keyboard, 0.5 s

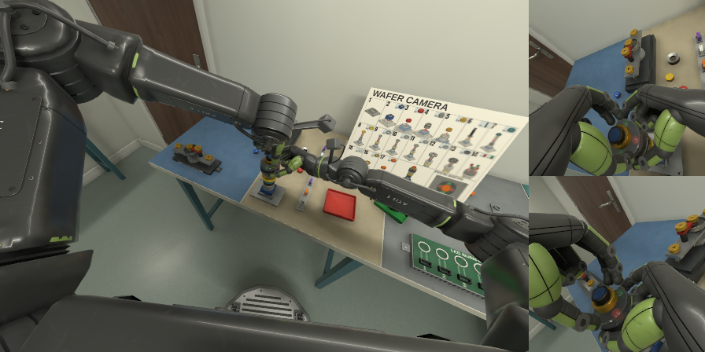R 19 395 365, -91 39 -11, -12 0 99, 34, tips 14 14 124, 14 82 125, 6 45 63, -10 43 56, -22 42 51. L 24 358 364, 0 100 2, 7 2 -100, 44, tips 15 -17 124, 24 -76 125, 6 -77 125, -10 -40 64, -21 -39 59. Base. Head 6 50. Camera 544, 0 77 63, 100 0 0

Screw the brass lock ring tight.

R> x15 thumb 0 -2 0 index 0 1 0 L> a1 r1 w2 q57 ring 0 0 1
